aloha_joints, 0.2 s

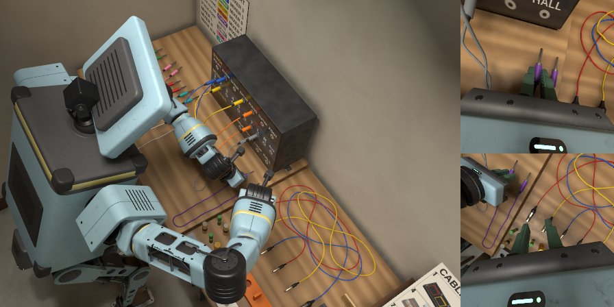R joints -22 119 31 118 102 -43 -1, 474 -306 176, 26 27 -93, 70 -71 -1, 30. L joints 98 -13 -103 68 43 -75 93, 540 -140 44, 57 0 -82, -1 -100 -1, 12. Torso joints 436. Base. Camera -11 -792 1519, 32 43 -84, 84 -53 5
[1.702, -0.220, -1.800, 1.182, 0.749, -1.301, 1.616, 0.11, -0.390, 2.076, 0.539, 2.058, 1.772, -0.750, -0.026, 0.27, 0.436, 0.000, 0.000, 0.000]

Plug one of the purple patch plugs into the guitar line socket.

[1.783, -0.190, -1.754, 1.270, 0.810, -1.372, 1.615, 0.00, -0.392, 2.076, 0.539, 2.057, 1.771, -0.748, -0.026, 0.27, 0.436, 0.000, 0.000, 0.000]
